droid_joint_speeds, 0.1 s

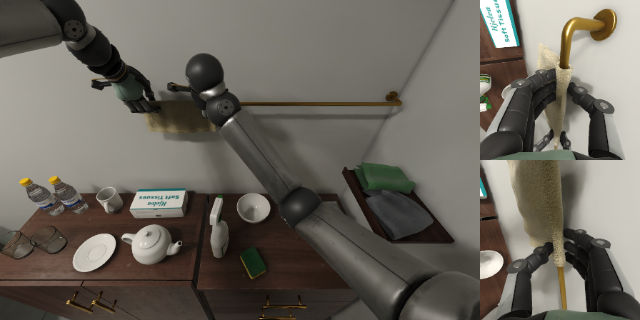R joints 57 -5 -33 90 9 -96 31, 740 14 526, 78 5 -63, 63 -10 77, 14, tips 0 -19 146, 23 13 148, 0 13 148, -23 11 148. L joints 124 30 -118 75 -56 15 -49, 763 193 522, 53 -18 -83, 82 -13 56, 13, tips 0 20 146, 23 -11 147, 0 -11 148, -23 -12 148. Torso joints 879. Base. Head -8 42. Camera 140 -10 813, 73 -10 -67, -14 -99 0

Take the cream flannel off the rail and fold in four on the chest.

[0.01, 0.00, -0.02, 0.05, 0.00, -0.05, 0.01, 1.00, 0.000, 0.000, 0.000, 0.000, 0.000, 0.000, 0.000, 0.000, 0.000, 0.000, 0.000, 0.000, 0.04, 0.04, 0.01, 0.07, -0.03, -0.01, 0.02, 1.00, 0.000, 0.000, 0.000, 0.000, 0.000, 0.000, 0.000, 0.000, 0.000, 0.000, 0.000, 0.000, 0.000, 0.000, 0.000, 0.00, 0.00, 0.00]
